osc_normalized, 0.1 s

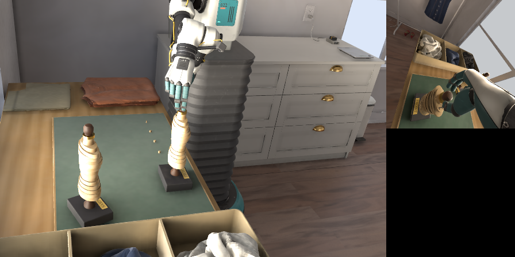R 590 -335 305, 0 1 -100, 88 -47 0, 32, tips 15 23 125, 24 71 125, 6 70 125, -10 40 63, -22 40 56. Base. Camera 1643 -700 822, -82 32 -47, 30 95 11

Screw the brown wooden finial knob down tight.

[0.001, 0.003, 0.001, 0.000, 0.000, 0.000, 0.35, 0.000, 0.000, 0.000, 0.000, 0.000, 0.000, 0.000, 0.000, 0.000, 0.000, 0.000, 0.000, 0.004, 0.003, 0.007, 0.000, 0.000, 0.000]
